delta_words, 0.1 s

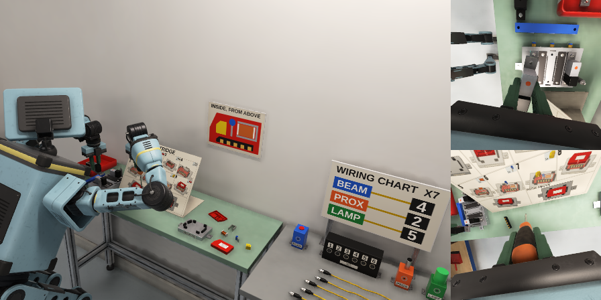R -344 729 1444, -5 94 33, 87 20 -45, 29. L -616 838 1633, 0 100 1, 66 -1 75, 22. Base. Camera 979, 3 40 92, 100 -6 0

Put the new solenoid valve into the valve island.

R right 0 close 29 L right 14 down 4 away 24 ccw 4 close 21 B500500500
